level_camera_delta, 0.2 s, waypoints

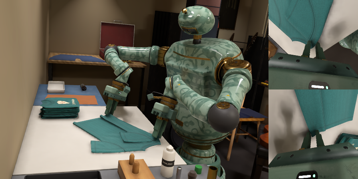R -81 417 1198, -24 94 -22, -68 -33 -65, 18. L 131 414 975, -25 94 -24, 67 34 65, 18. Base. Camera 443, 2 24 97, 100 -9 0

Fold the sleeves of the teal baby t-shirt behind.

R501492500502500498500 L501493500500500500500
